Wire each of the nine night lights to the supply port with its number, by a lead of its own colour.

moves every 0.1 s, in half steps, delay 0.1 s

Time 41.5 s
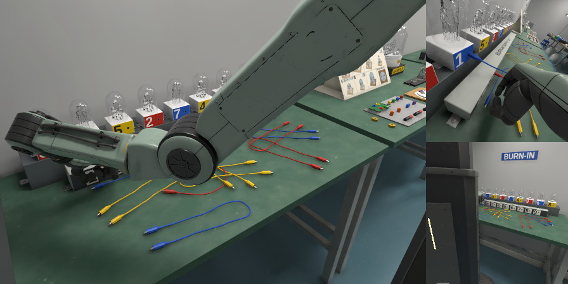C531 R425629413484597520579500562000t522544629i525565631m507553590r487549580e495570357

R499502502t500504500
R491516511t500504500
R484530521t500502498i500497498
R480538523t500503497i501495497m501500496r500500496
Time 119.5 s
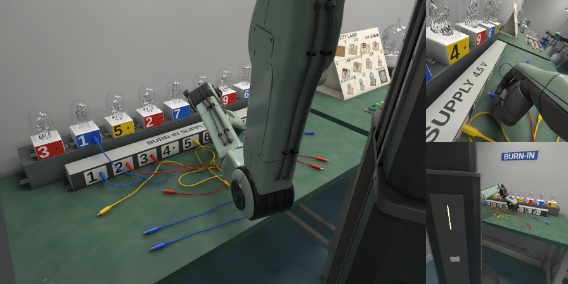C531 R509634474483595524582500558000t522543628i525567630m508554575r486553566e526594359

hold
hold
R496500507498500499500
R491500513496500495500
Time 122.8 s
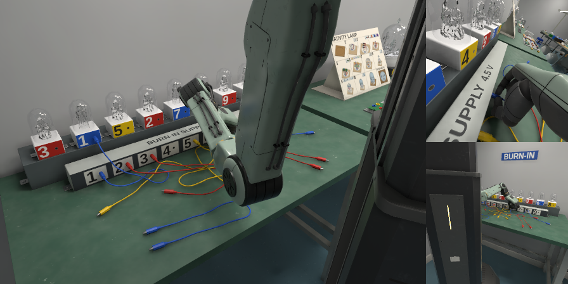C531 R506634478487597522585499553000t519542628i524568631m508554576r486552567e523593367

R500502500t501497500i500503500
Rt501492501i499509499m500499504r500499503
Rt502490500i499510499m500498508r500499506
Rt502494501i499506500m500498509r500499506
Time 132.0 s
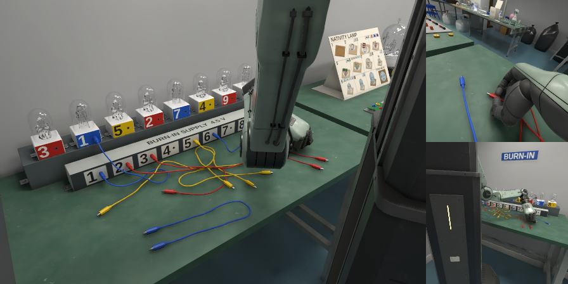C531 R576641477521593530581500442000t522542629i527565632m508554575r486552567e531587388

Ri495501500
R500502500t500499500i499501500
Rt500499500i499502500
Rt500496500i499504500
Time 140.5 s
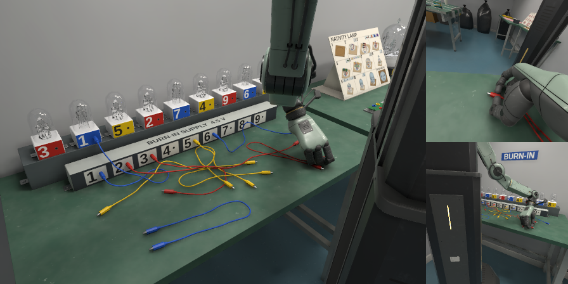C531 R590641453535593507519500402000t523543627i527568629m508552583r487548574e542551404

Rt502517492m500500496r500501497
Rm500500496r500501497
hold
Ri504483489m500501498r500501497
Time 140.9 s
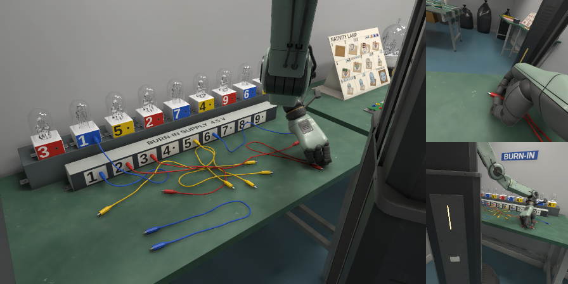C531 R591641453535593507519500402000t523544627i525568630m508552578r487549570e542551404

hold
Rm500502498r500501498
R500500500
R500484500r500502499
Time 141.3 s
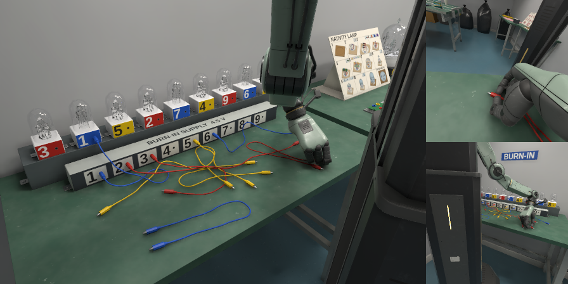C531 R591641453535593507519500402000t523544627i525568630m508554576r487550568e542551404

R499466502498498499500t502515492i503484490
R497454505498490499500t502511495i503488493m500500499r500501499
R491450513500480500500t501510495
R484460525499466502500t502512494i501487491
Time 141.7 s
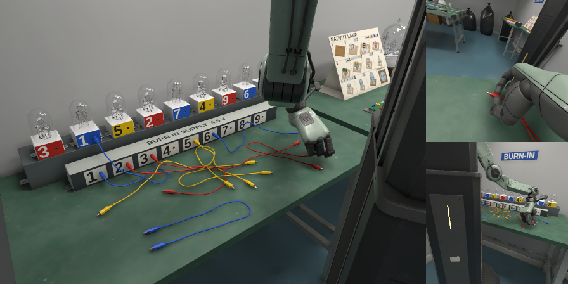C531 R590632455534593510527500404000t523543628i528567630m508554575r487552567e539555398

R479472536499452502500t502514492i500485490m500500501
R477478543500444500500t503517491i498484489
R476480541500444500500t504518490
R476480541499444502500r500500501
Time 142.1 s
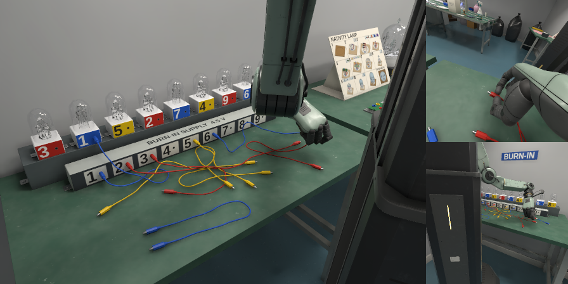C531 R585627463528594520558500418000t522543628i526567630m508554576r487552567e535558392

R478482541500444500500
R478486541500444500500
R477490543500444500500
R478494545500446500500
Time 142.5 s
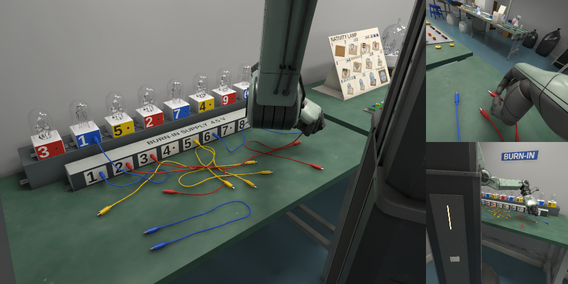C531 R580623473517594528587499450000t523543628i525567630m508554576r487552568e532561384

R477498543499446502500
R477504543499444502500
R479508544500444500500
R479510544502444501500
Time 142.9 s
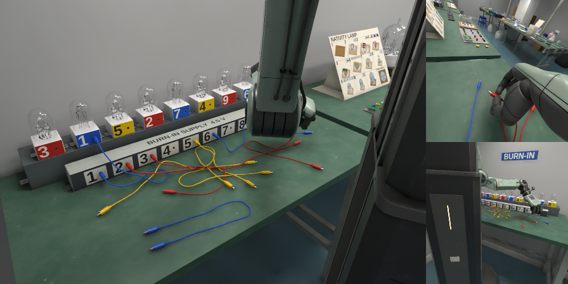C531 R574624483503595531600499491000t523543628i525567630m508554576r487552568e532562379

R479514544501444503500
R479518544500444500500
R477518547500446500500
R472520551500452500500
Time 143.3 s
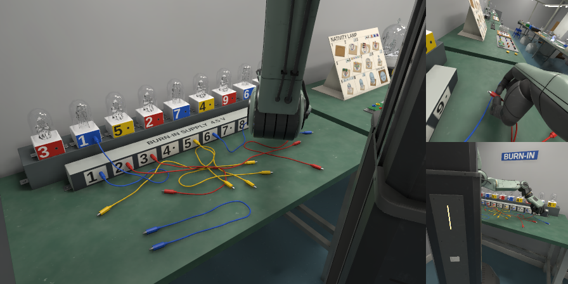C531 R568627493491595528594499534000t523543628i525567630m508554576r487552568e533563378

R470524554502460501500
R468524553501474503500
R470524547501488503500
R473520538502496501500
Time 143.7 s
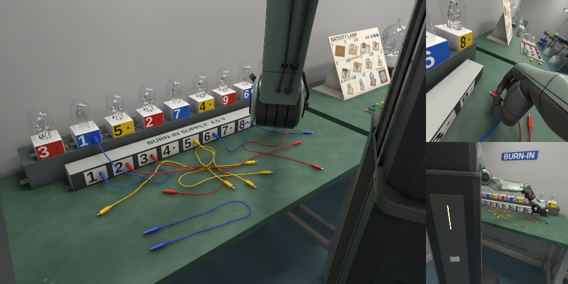C531 R561632504483596524582500557000t523543628i525567630m508554576r487552568e534560385

R479516525
R489506514
R498502503t503515492i503485490
Rt502511495i502489493m500500499r500500499
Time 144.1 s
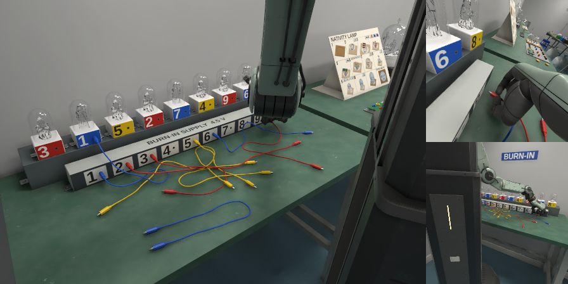C531 R558634509483595525582500558000t523543628i525567630m508554576r487552568e534558392

Rt502507497i501493495m500500498r500501498
Rm500500499r500500499
R500500500498500499500
R498498503495498497500m500500501
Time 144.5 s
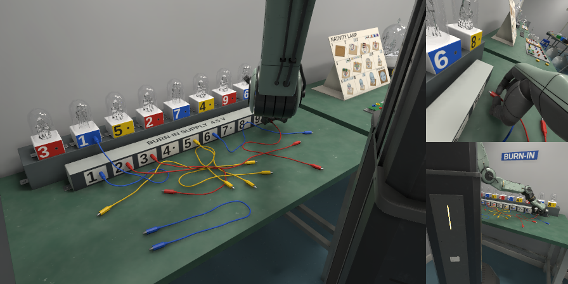C531 R558635509483595525582500557000t523543628i525567630m508554574r487552566e534558392

R496498507492494495500
R496500507490492494500
R497500505490492494500
R496498507491492492500
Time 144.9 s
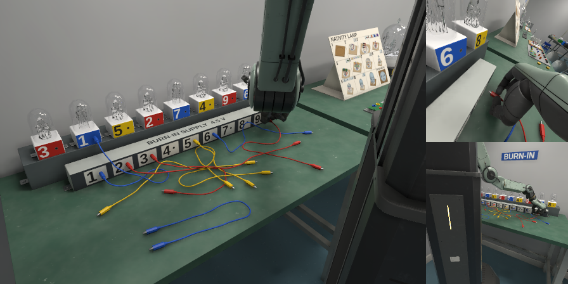C531 R557634510487598517579500562000t523543628i525567630m508554575r487552566e534556396

R494498506491494492500
R493500507493498496500
R492500512498502499500
R491500511500504500500
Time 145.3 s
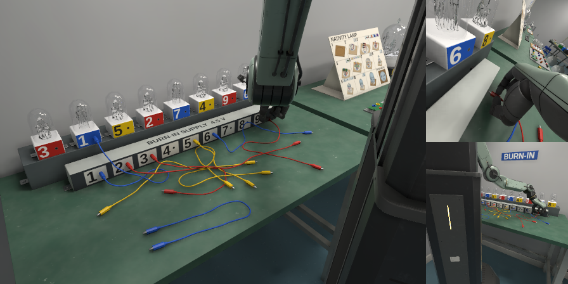C531 R556634512490599512577500563000t523543628i525567630m508554575r487552566e533555399

R492498509500506500500
Ri502492495r500500501
Rt502510495i502490494
Rt503512494i503488493
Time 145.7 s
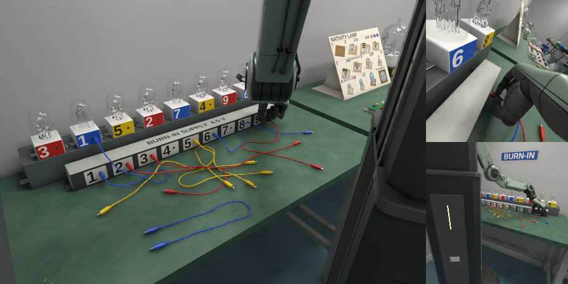C531 R555634512490599512579500561000t523543628i525567630m508554575r487552567e533554401

Rt503514493i503486492
Rt503516492i502483489
Rt504517491i502482488
Rt504518491
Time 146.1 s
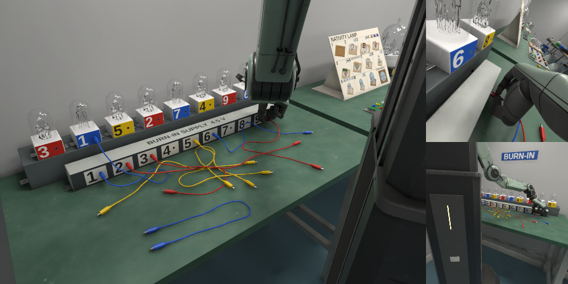C531 R555634513490599512579500561000t522544628i525567630m508554575r487552567e533553401

Rt505520489i505480486
R498500503t504521488i505479485
R496500507
R494500510498502499500
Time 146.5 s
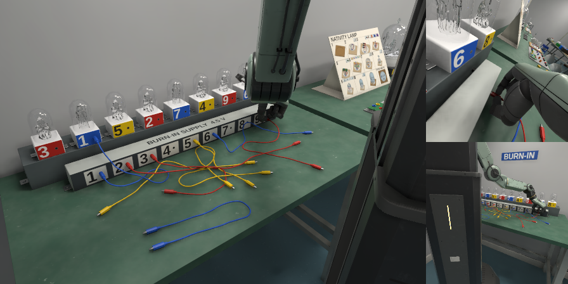C531 R555634513490599512579500561000t523544628i525567630m508554575r487552567e533553401

R490498512
R489498514
R489500517500502500500
R488500519
